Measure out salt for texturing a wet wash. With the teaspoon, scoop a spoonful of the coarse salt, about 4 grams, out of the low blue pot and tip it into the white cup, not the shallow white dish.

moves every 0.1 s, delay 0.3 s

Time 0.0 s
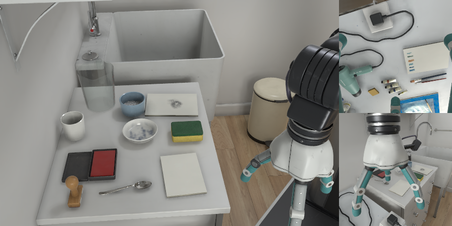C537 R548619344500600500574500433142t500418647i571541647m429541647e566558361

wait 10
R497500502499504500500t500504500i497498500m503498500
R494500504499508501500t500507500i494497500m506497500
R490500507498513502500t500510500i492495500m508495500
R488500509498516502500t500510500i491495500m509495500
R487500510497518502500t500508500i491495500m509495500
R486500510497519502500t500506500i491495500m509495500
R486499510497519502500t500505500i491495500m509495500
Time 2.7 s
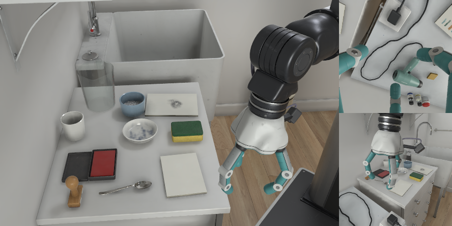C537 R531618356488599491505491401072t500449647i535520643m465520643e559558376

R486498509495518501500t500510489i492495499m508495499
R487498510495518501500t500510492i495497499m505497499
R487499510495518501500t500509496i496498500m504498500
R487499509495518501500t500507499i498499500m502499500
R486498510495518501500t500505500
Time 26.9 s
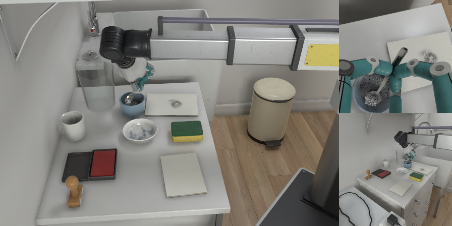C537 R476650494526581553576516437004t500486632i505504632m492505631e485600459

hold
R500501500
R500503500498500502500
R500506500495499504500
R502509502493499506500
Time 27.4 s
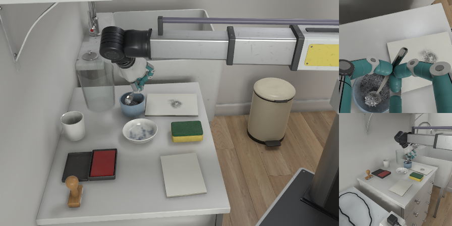C537 R476650494526581553576516437004t500486632i505504632m492505631e485600459

R504512504491499507500
R505512506490500508500
R504511506490500509500
R503510505490499509500
R503509504490499509500
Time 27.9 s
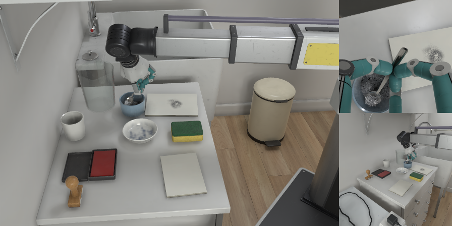C537 R477654495519587545576516437004t500486632i505504632m492505631e490600464

R503508503490499509500
R502506503490499509500
R502505503490499509500
R503503504490500509500
R503502504490500509500
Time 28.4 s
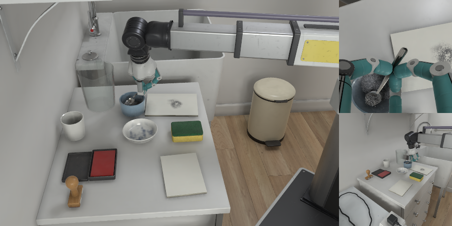C537 R478659497506595530574517435004t500486632i505504632m492505631e500600474

R503501505490499509500
R503500504490499509500
R503498504490499508500
R503497504490499508500
R502497504491500507500
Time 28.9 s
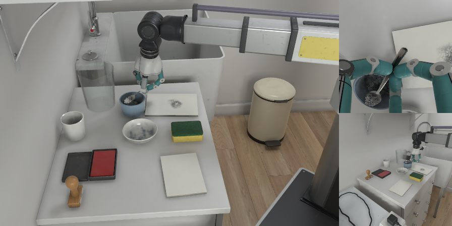C537 R479661498488599511572517432004t500486632i505504632m492505631e510600484

R502497503494500505500
R501498502496500504500
hold
hold
hold
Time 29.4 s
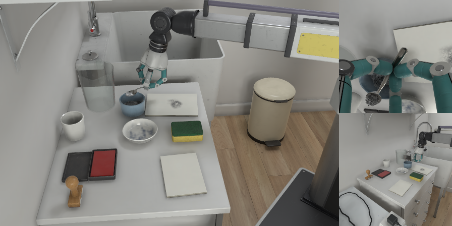C537 R480660500475597496570515430004t500486632i505504632m492505631e518600493

hold
hold
hold
hold
hold
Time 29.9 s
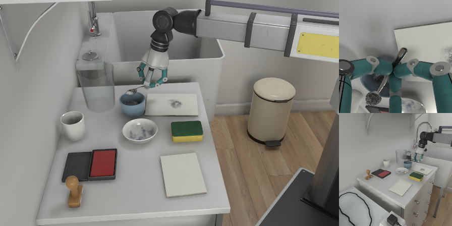C537 R480659500473596494570515430004t500486632i505504632m492505631e520600494

R500500500503500498500
R501502500507501496500
R501503500510501494500
R502503500511501491500
R501502500511501489500
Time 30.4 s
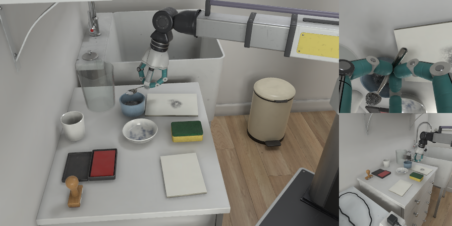C537 R480659500474596496570516430004t500486632i505504632m492505631e519600494

R500500500511501489500
R500498499512501489500
R499497498512501489500
R498496498511500489500
R498494499509500488500
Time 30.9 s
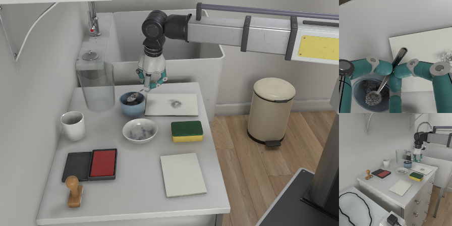C537 R481661500490598514571517432004t500486632i505504632m492505631e511600485

R497492499509500487500
R496491498508500486500
R495490497508500486500
R494489498508499486500
R494488498507499488500
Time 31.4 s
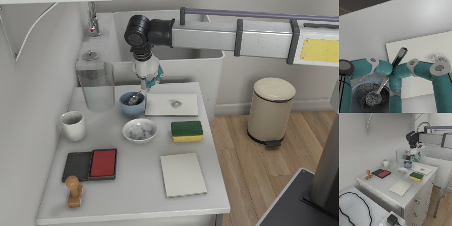C537 R481658500508595531574515435004t500486632i505504632m492505631e499600475

R494488498506499489500
R496490498505500492500
R497494498503500494500
hold
hold
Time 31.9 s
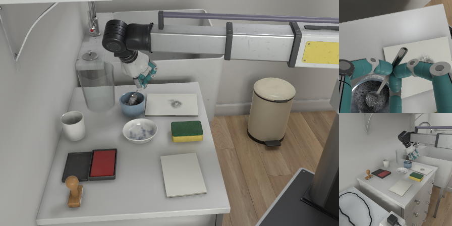C537 R479652500531584544578505437004t500486632i505504632m492505631e484600469

hold
hold
hold
R500500500
hold
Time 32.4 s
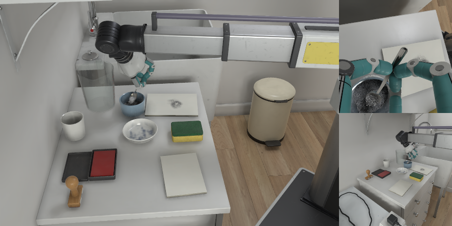C537 R478650499535582546578502437004t500486632i505504632m492505631e481600467

R500503500e500504499
R500509500e500510499
R500516500e500517499
R500518500e500519500
R500515500e500515500
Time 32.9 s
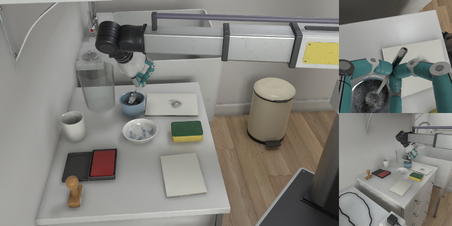C537 R478650499535581546578502437004t500486632i505504632m492505631e481600467

hold
hold
hold
hold
hold
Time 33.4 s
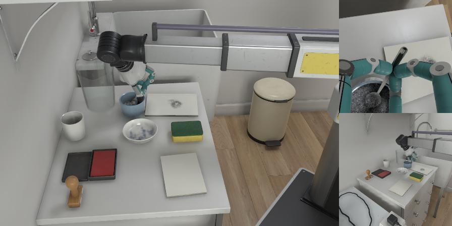C537 R478657499535581546578502437004t500486632i505504632m492505631e481607467

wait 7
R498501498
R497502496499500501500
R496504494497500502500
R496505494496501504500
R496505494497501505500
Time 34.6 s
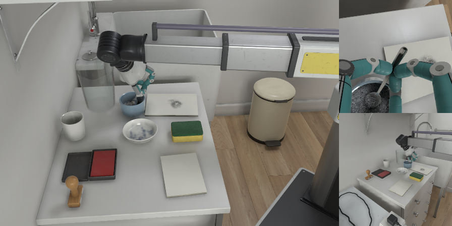C537 R478657499535582546578502437004t500486632i505504632m492505631e481607467

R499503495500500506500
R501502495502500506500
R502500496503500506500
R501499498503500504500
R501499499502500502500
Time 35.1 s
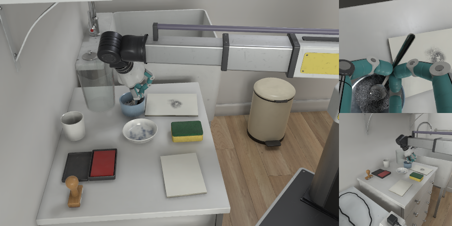C537 R476660496529585543577505437003t500487632i505504632m492504631e482607466

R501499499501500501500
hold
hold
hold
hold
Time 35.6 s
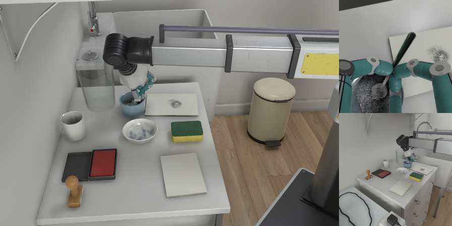C537 R476660495524585546576513437003t500487632i505504632m492504631e486607463

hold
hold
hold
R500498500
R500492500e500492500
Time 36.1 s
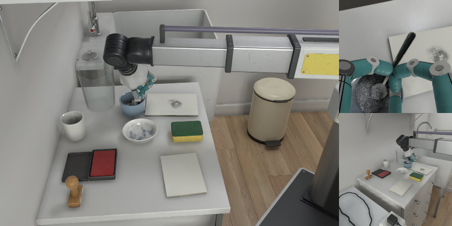C537 R476660495524585547576513437003t500487632i505504632m492504631e486607463

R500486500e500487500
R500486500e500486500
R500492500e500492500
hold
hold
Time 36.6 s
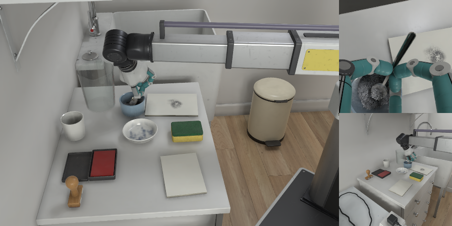C537 R476656495524585547576513437003t500487632i505504632m492504631e486604463

R500503501498500502500
R501506502496500504500
R503508504494500507500
R504509503493500509500
R506507502495500512500
R506504501498499514500
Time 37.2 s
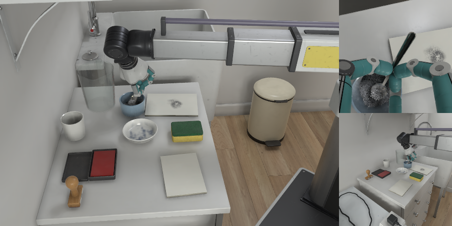C537 R476655495523586545576513437003t500487632i505504632m492504631e487602465

R505502500500499514500
R504501500500499514500
R503501501497498513500
R503502503494498512500
R502502505492498511500
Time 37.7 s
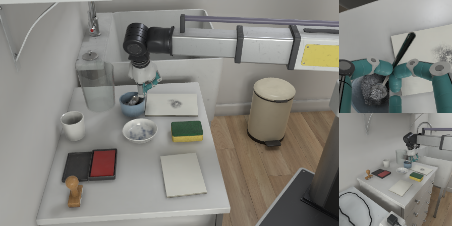C537 R478659496502592539573525436003t500487632i505504632m492504631e501602468

R501503505491497510500
R501504505489497507500
R500505505487498504500
R500504504486498503500
R501501504486498504500
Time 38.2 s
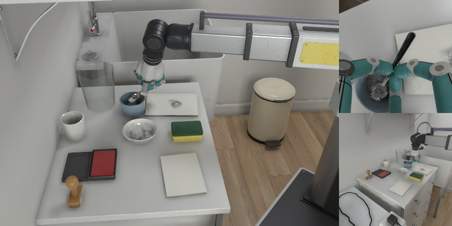C537 R479660497481594529569533436003t500487632i505504632m492504631e514602474

R502500504488498504500
R502499503489499504500
R501499502492499503500
R501498502495500502500
hold
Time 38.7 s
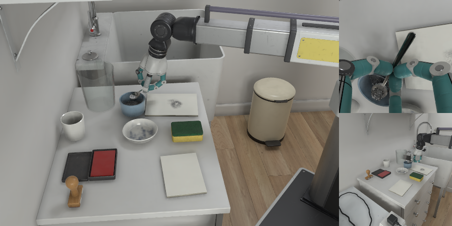C537 R479661499473596506569523432003t500487632i505504632m492504631e519602488

R500500500499500500500
R500500500
hold
hold
R500499500
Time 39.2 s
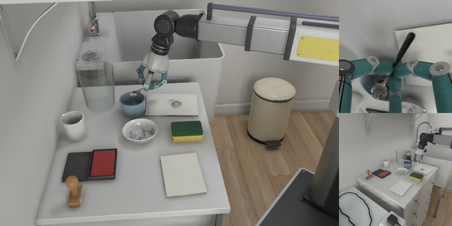C537 R479661499470595497569519430003t500487632i505504632m492504631e521602492

R500494500e500494500
R500488500e500489500
R500486500e500486500
R500490500e500490500
hold
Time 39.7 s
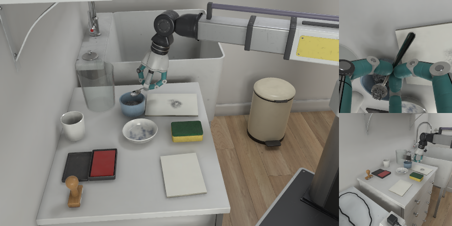C537 R479660499470596497569519430003t500487632i505504632m492504631e521602492

hold
hold
R500501500503500498500
R500502500507499496500
R500503500511499493500
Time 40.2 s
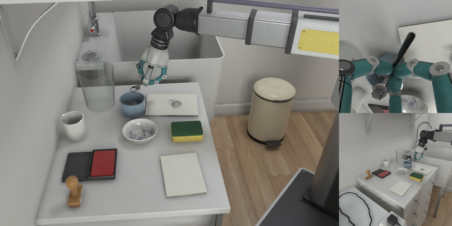C537 R479656499471596497569519430003t500487632i505504632m492504631e521598492

R499502501514499491500
R498500500516500490500
R498498499516500490500
R498495499516499491500
R498493499516499491500
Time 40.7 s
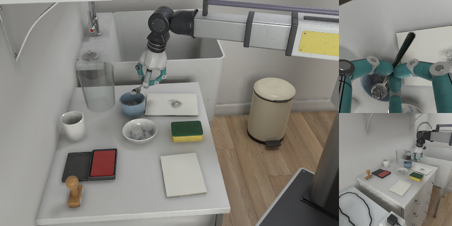C537 R479657500479597511572523434003t500487632i505504632m492504631e516598486

R498490497516500491500
R497488496516500491500
R496486495516500490500
R496483495516500490500
R496481494516500491500
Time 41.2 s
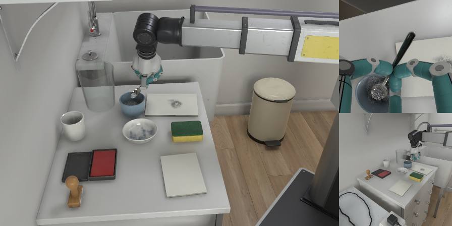C537 R479655500494593535576527441003t500487632i505504632m492504631e506598472

R496479494516500491500
R496477494516501491500
R495475493516501492500
R496475493515501492500
R496477493513500493500
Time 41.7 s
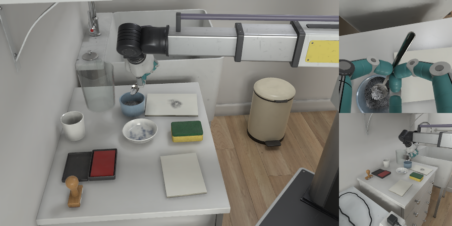C537 R477645498510577563581530450003t500487632i505504632m492504631e496598457

R497482495510500495500
R499488495506500497500
R500498493501500499500
R501507487496499500500
R501516477490498501500
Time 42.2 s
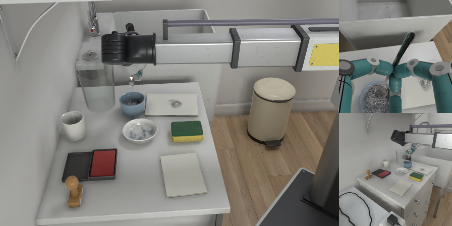C537 R475633495520558579585530457003t500487632i505504632m492504631e488598446

R501522469486496503500
R502524464484496504500
R502525461483496504500
R501524459482496503500
R501523459482496503500
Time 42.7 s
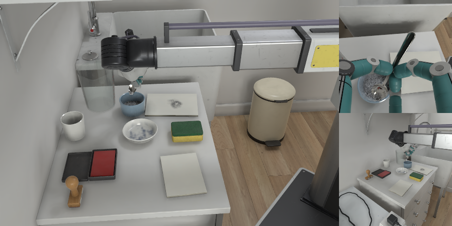C537 R475638486517566574586527456003t500487632i505504632m492504631e490598441

R502521459482497503500
R502519458481498504500
R501517457481498504500
R501514457482498503500
R501512457482498503500
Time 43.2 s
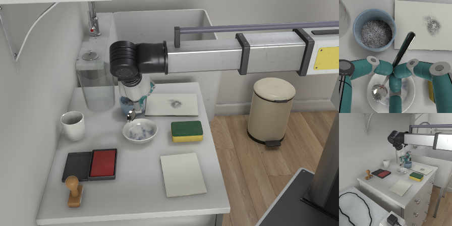C537 R476650464508586551588519455003t500487632i505504632m492504631e496598434

R501509457481498503500
R502507456481498503500
R501505456482499502500
R501503458483500502500
R501500463485500502500
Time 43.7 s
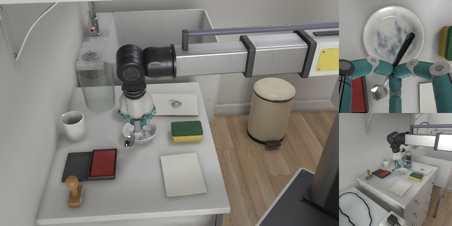C537 R476658441500598521588509454003t500487632i505504632m492504631e500598430

R501499473489499501500
R500499482492500501500
R500499491
hold
hold
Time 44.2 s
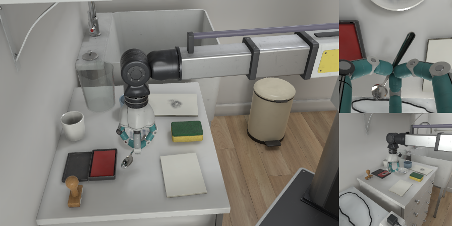C537 R476659421497600495589501454003t500487632i505504632m492504631e503598426

hold
hold
hold
hold
R500501500
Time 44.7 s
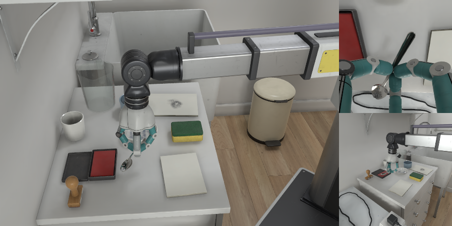C537 R476659417496599490589499454003t500487632i505504632m492504631e503598426

R500507500e500507501
R500516500e500516501
R500523500e500522500
R500527500e499524500
R500527500e499523500
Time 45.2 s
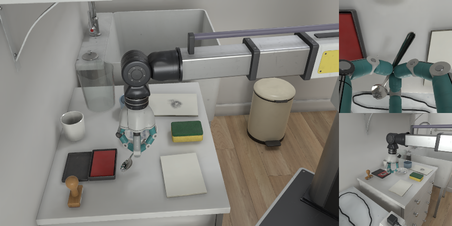C537 R476660418496599490589499454003t500487632i505504632m492504631e503599426

R500523500e500523501
R500516500e500517501
R500507500
hold
hold
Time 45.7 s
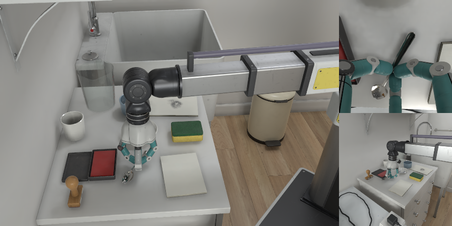C537 R476672418496599490589499454003t500487632i505504632m492504631e503611426

Rt500503499m502499499
Rt500500499i503501500m498501500
Rt500495500i509504501m493504501
Rt500493501i512506501m491505502
hold
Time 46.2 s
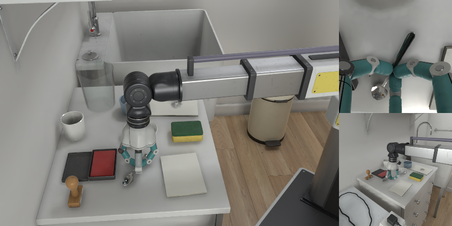C537 R476674418496599490589499454003t500487632i505504631m492504631e503612426

hold
hold
hold
hold
hold
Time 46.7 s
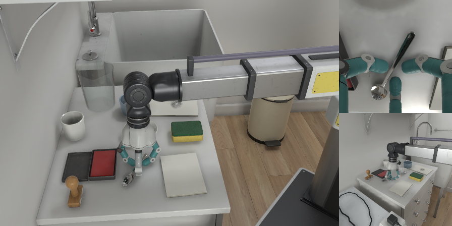C537 R476674418496599490589499454023t500480633i516509632m483509633e503612426

R501500503502498499500i501500500m499501500
R502501506504496499500
R502501508505494498500
R503500509506493498500
R502500507505494498500
R502500505504496499500
hold
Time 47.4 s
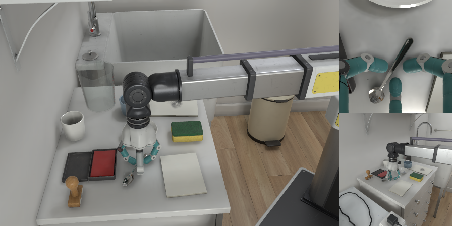C537 R476674420498600495591500458025t500480633i518510632m482510633e502612426

hold
hold
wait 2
R500502500
R500504500
R500504500
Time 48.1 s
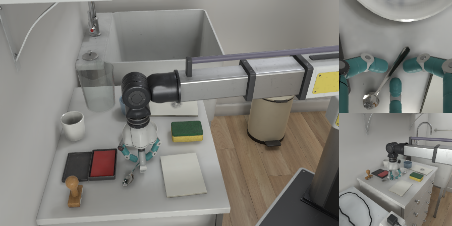C537 R477674422500600500593500464025t500480633i518510632m482510633e502612425

hold
hold
Ri500501501
Rt500503501i497499501m503498501
Rt500504501i496498501m504498501
Rt500504501
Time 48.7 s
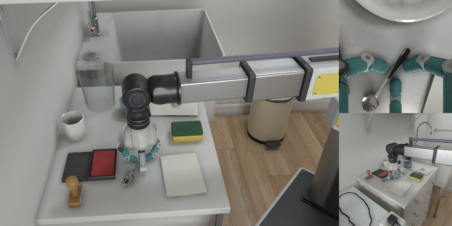C537 R477675422500600500593500464025t500480632i518510632m482510632e502614425

Rt500504501i496498501m504498501
Ri496498501m504498501
Rt500503501i496498501m504498501
Rt500498500i496498500m504498500
Ri496497500m499500500
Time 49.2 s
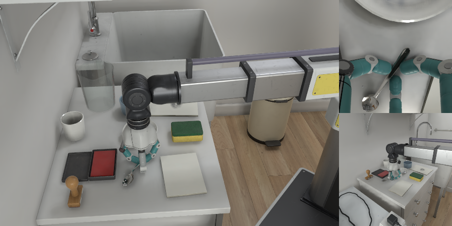C537 R477675422500600500593500464014t500485632i513507632m487508632e502614425

Ri496497500
Ri497498501m498501501
Ri497498501
Ri497498501
Ri500499500m500500501
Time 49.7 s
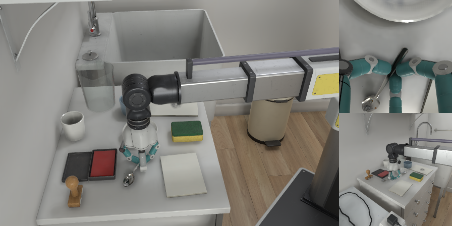C537 R477675422500600500593500464009t500484632i508505632m489506632e502614425

Rt500503499i498498498m503498498
Rm504498498
Rt500503499i497497498
Rt500503499
hold
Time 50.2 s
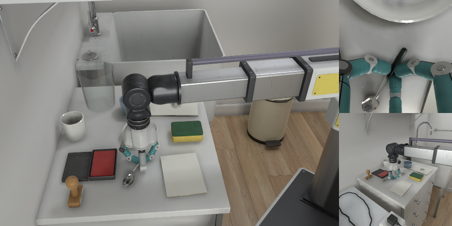C537 R477675422500600500593500464007t500485632i506504631m490506631e502614425

hold
hold
R500495499e499495500
R500487499e499487500
R500478500e499480500
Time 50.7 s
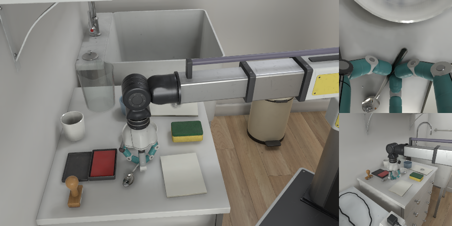C537 R477675422500600500593500464006t500485631i505504631m491505631e502614425

R500473500t500503499i497497498m503499499e499477500
R500470500e499477500
R500471500e499477500
R500470500e500477500
R500472500e499477500
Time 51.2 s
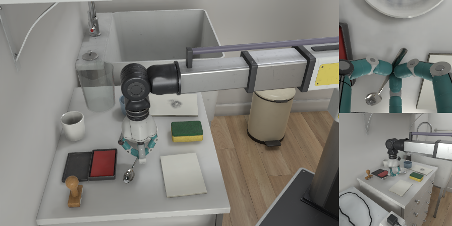C537 R477667422500600500593500464004t500486632i505504632m491505631e502606425

R500476500e500477500
R500484500e500484500
hold
hold
hold
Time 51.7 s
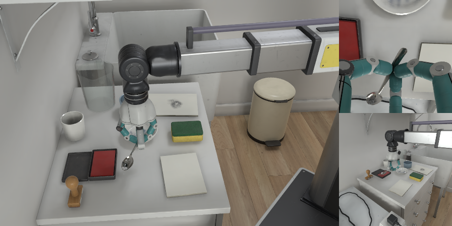C537 R477655422500600500593500464004t500486632i505504632m491505632e502594425

hold
R500500502
R500500510502501499500t500503499i496497497m503498498
R501500521505502498500
R501499534508503498500
R501498545510504497500
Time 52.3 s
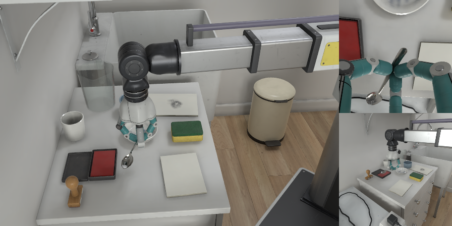C537 R477654422500600500593500464004t500486632i505504632m491505632e502592425

R501497549511505496500
R501496549511505496500
R501495549512505496500
R501494550512505495500
R500493549512506495500
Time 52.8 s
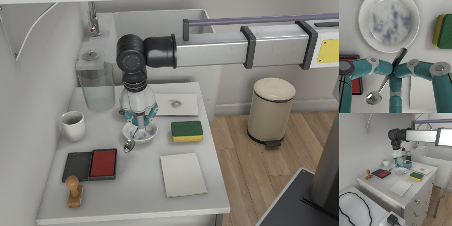C537 R478653438504599512591501459004t500486632i505504632m491505632e500592434

R500492549511506495500
R500490548511506495500
R500489548512506495500
R500488548512507495500
R499487547511507494500
